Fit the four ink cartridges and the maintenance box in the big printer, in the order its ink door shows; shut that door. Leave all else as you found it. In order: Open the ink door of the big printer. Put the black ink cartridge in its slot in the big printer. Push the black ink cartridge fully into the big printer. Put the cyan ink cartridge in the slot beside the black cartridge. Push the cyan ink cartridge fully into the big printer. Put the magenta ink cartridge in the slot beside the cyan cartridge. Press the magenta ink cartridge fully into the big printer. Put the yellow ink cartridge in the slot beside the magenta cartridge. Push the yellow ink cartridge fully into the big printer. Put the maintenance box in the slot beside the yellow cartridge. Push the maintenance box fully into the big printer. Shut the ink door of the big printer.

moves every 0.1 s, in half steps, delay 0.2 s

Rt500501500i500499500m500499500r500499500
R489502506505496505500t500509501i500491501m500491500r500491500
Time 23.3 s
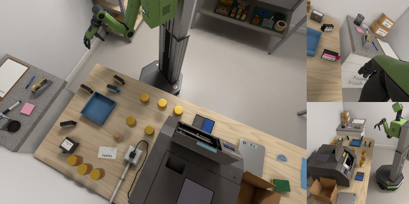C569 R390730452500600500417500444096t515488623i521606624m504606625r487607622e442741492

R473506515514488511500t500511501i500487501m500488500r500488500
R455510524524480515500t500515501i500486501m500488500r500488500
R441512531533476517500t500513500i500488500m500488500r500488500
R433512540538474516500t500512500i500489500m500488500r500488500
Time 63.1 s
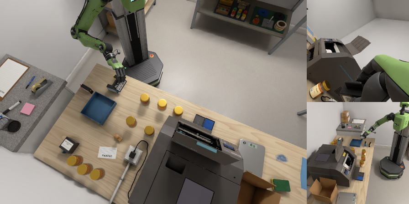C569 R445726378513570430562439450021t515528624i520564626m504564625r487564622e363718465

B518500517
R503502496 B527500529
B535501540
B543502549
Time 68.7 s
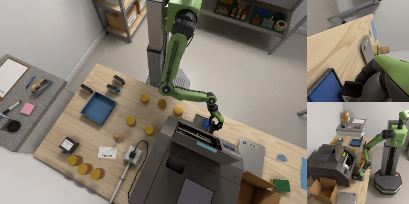C569 R597778313475578443592502462021t515528624i521564626m504564625r487564622e515728364

hold
R502498500
hold
R502500500
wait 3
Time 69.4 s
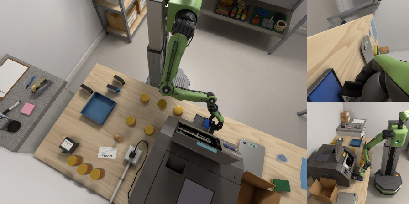C569 R597778313475578443592502462021t515528624i521564626m504564625r487564622e515729364

R490502480498502502500
R481506462495502503500
R480508457495502503500
R483504462495502503500
R487502471
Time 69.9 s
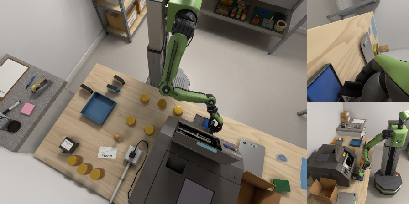C569 R595778309474577442592502461021t515528624i521564626m504564625r487564622e515727363

R492500478496500501500
R491500482
R491498482
R491500482498502502500
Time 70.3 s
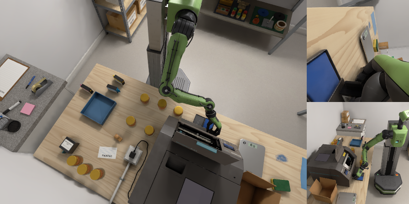C569 R592779302472575440592502460021t515528624i521564626m504564625r487564622e514725361

R493500484
R498500491
hold
R498498500
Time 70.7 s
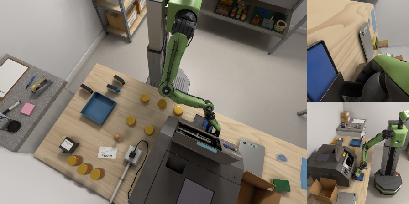C569 R590780298471574439591502459021t515528624i521564626m504564625r487564622e514724360

hold
Rt500523492i499486495m500495498r501496498
Rt500508498i500495499m500498500r500499500
Rt500499500i500501500m500501500r500501500
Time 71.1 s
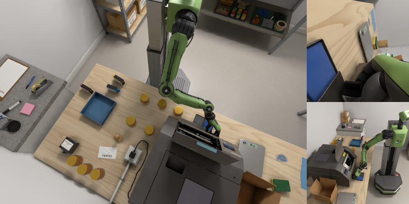C569 R590780298471574439591502460021t515528624i521564626m504564625r487563622e514724360

Rt500498500i500502500m500502500r500502500
Rt500498500i500504500m500504500r500504500
Rt500497500i500504500m500505500r500505500
Rt500490500i500511500m500511500r500515500
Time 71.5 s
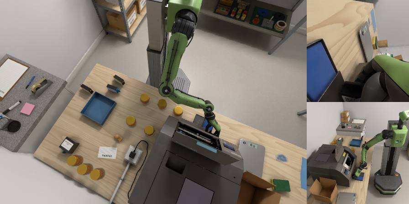C569 R590779298471574439591502459026t516525625i521566626m504566625r488564621e514724360

Rt500491500r500516500
Rt500494500
R500502498500500500500r500509500
Rr499509501
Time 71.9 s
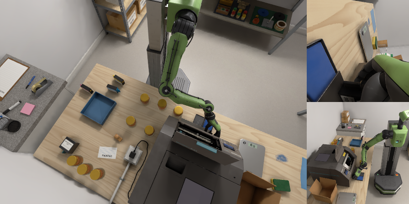C569 R590779298471574439591502459045t515517625i522576626m504576625r488576621e514724360

hold
R505502503t500501500
R515500525504500501500
R527502550506498499500r499509501
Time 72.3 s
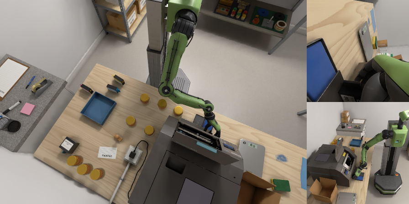C569 R590779298471574439591502459046t515516625i522577626m504577625r488577621e514724360

R522508563508498502500r500500501
R510514561509498504500r500494500
R498516551507498505500
R490514541505500505500r500496499
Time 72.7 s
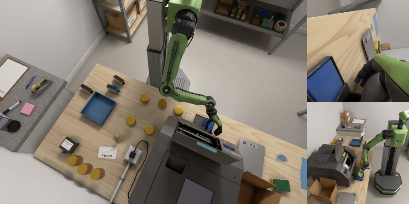C569 R594781310471577443592506461046t515516625i522577626m504577625r487582622e515729364

R486508530504500503500
R484504519502500502500
R485502505
R487502495
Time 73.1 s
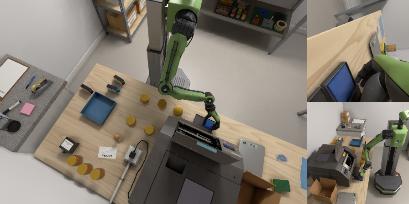C569 R591783316469577445592509461046t515516625i522577626m504577625r487578621e513730366

R489502484498500500500
R487502471496500499500
R481502460495502497500
R477502453495502497500
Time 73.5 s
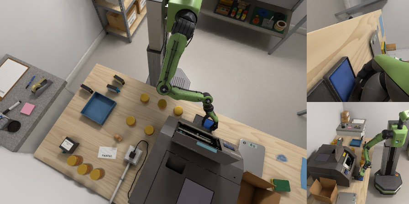C569 R588783313469577444592509461046t515516625i522577626m504577625r487578621e511727364

R478500455495500497500
R483500462
R487500471496500499500
R490500478
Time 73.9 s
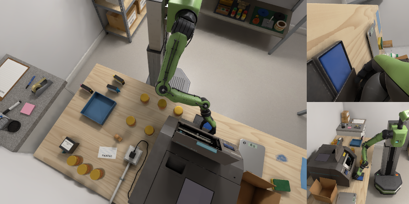C569 R584783304470575441592506460046t515516625i521577626m504577625r487578621e509723361

R490500480
R491500482498500500500
R494498489r500500501
R494500491500502500500
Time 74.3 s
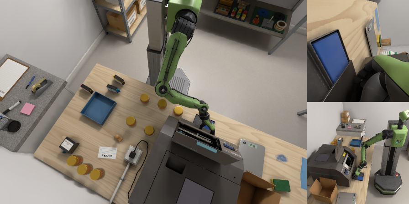C569 R582783300471574440592504461046t515516625i521577626m504577625r489577621e508720359

hold
hold
R506494520t500496500i500503500m500504500r497506501
R520480545502502502500t500488500i500512500m500512500r496516501
R533458561500500498500t500486500i500513500m500513500r498516500
